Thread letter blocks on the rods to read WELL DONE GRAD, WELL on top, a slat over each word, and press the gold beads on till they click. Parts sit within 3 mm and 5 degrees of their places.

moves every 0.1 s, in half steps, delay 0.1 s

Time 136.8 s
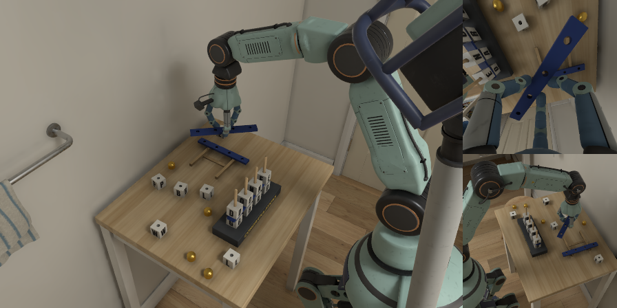C540 R498669477500600501479499598028t500476647i517512646m483512646e565579427

R526494437500466500500
R526494437500466500500
R526496437498466499500
R527496438498464499500
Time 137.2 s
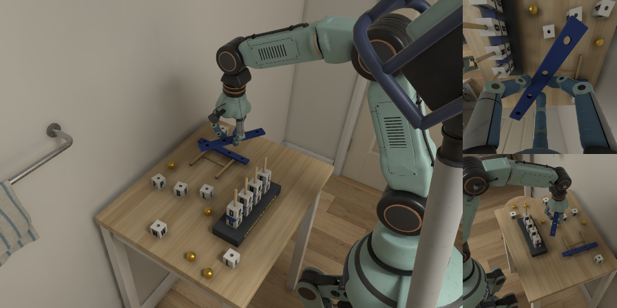C540 R504667465500600501457499590028t500476647i517512646m483512646e573574419

R527496438498464499500
R527498438500466500500
R527500438500466500500t500507498i500495499m501495499
R526502440498466499500
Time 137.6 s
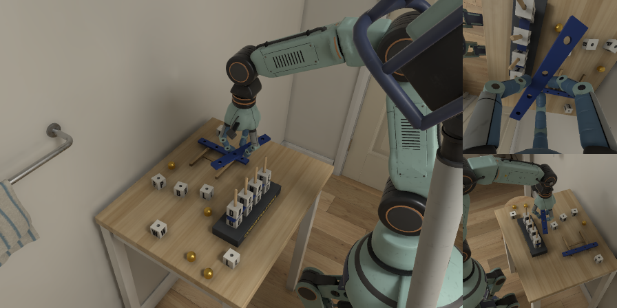C540 R510666449500600501432499574028t500476647i517512646m483512646e582570412

R521506446498470499500i497496499m503496499
R517510460498476499500
R509512477498484499500
R504508491
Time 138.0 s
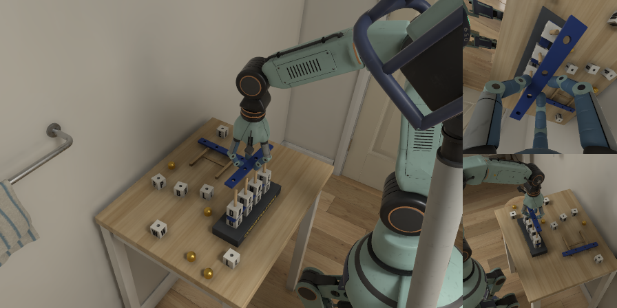C540 R515667438500600500418500557028t500476647i517512646m483512646e589568409

R501504498500498500500
hold
R500500500
hold
